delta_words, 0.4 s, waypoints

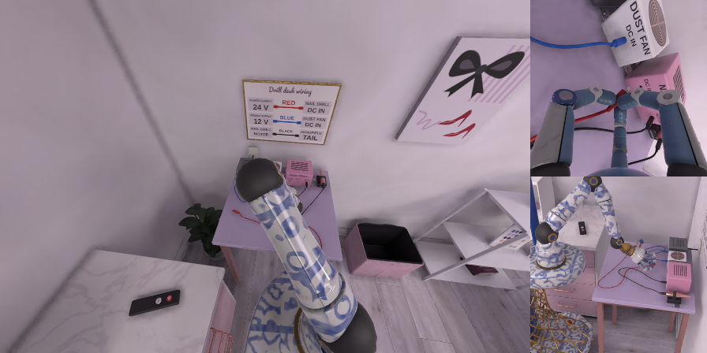R 95 690 577, -2 59 81, 85 -42 33, 6, tips 0 -13 133, 6 3 128, -10 8 133. Base. Head 4 46. Camera 744, 0 72 70, 100 0 0

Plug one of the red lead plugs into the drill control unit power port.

R right 32 down 15 away 34 tipnear 1 cw 10 close 6t500504497i500500501m506495495 B500500500
